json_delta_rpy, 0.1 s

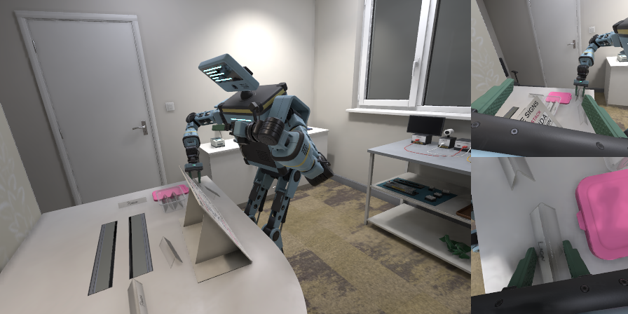R 343 -282 18, 22 40 -89, 96 -25 12, 43. L 458 275 423, 13 -99 -7, -92 -9 -39, 110. Base. Camera 969 984 580, -58 -76 -29, -78 62 -8

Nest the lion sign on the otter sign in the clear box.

{"right": {"position": {"x": 0.2, "y": -0.4, "z": -0.1}, "rotation": {"roll": -0.2, "pitch": 0.0, "yaw": 0.1}, "grip": 0.36}}
